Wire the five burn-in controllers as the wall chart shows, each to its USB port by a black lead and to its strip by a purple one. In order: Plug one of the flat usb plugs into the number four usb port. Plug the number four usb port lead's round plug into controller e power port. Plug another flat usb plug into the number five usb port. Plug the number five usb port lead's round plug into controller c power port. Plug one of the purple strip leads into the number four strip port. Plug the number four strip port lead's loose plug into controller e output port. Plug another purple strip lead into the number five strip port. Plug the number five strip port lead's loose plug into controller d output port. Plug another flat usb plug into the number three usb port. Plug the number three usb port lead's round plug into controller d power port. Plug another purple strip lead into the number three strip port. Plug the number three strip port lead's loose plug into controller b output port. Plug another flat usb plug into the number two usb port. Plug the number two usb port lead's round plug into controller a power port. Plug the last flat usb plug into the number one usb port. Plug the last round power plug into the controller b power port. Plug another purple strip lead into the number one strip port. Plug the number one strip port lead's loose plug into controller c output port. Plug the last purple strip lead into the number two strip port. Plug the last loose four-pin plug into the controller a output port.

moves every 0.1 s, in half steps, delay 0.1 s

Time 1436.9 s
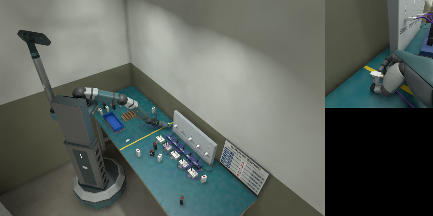C540 R520905662544565562582499443007t518530606i518561608m506544574e417806634

Rt500502500i501495500
Rt500501499i500498499
Rt500504498i501495497m500500498
Rt500507497i501493496m500500497
Rm500500497
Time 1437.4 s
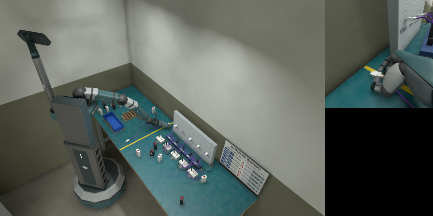C540 R520905662544565562582499443005t518532606i518559608m506544573e417806634

Rm500500497
Rm500500497
Rm500500497
hold
Rm500500497
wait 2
Rt501506497m500500497
R498500502
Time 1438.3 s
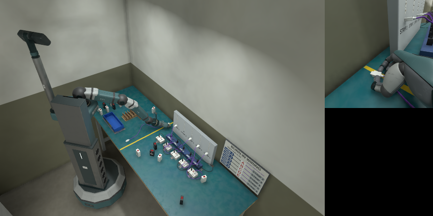C540 R520905662544565562582500443005t518532607i518559608m506544567e417806634

R498498502
R500496502m500501498
Rt500504498i501494497
Rt500502499i501496498m500500499
R500500500m500499501
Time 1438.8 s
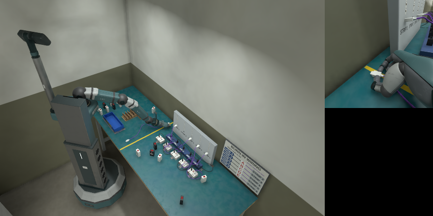C540 R520905662544565562582500443005t518532607i518559608m506545563e418805634

Rt500503498i501495497m500499503
R500492500t501507496i502491495
R500484500t501512494i502487493m500500501
R500478500t501513493i502485492m500500499
R498476500i503485492m500501498
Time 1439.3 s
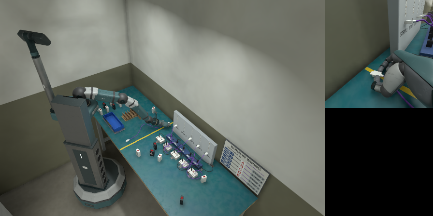C540 R520903662544565562582500443004t518533606i518559608m506544566e418803634

R500478500m500501498
R500482500t502514493
R500490500
hold
hold
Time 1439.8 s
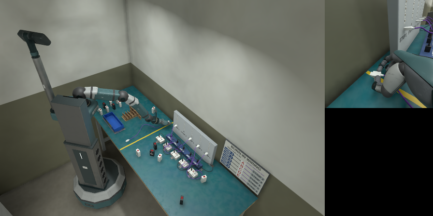C540 R520899662544565562582500443004t516533607i520559609m506545564e420797635

R500488502
R500472502
R500450500
R498430500
R496412499t503515492i501484490m500500499
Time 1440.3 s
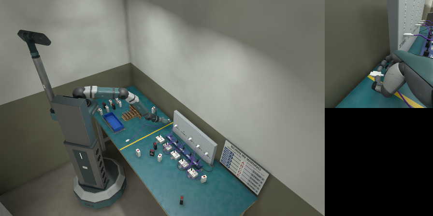C540 R520889662544564562582500442004t516533607i520559609m506545564e421786635

R490402496t503518490i502481487
R477402490500502502500t504520488i503479485
R462408482499502504500t504523485i504477482
R445418475499502506500t505525483i506475480
R434424469499502506500t505527480i506473477
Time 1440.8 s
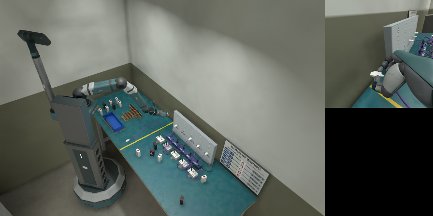C540 R512865658544565562581501441004t516533607i518559609m506545563e419758633

R428426468499504506500
R426426468499504506500
R424428469499504506500
R424428469499504506500
R424428469499504506500
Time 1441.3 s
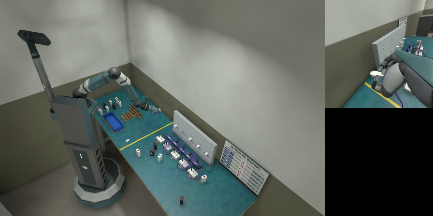C540 R493846649543568560579504438004t517533607i519559610m506545563e407732629

R424428471499504508500
R423426473499502508500
R427426474499502506500
R435422477499502506500
R446416481499502508500
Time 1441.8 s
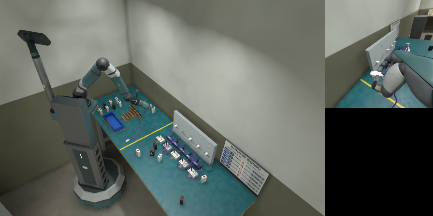C540 R473826641542570557576507436004t517533607i519559610m506545563e388711624

R463408488499502508500
R479400494499500508500
R490394498499500508500
R498390500499500508500
R502390500499500508500
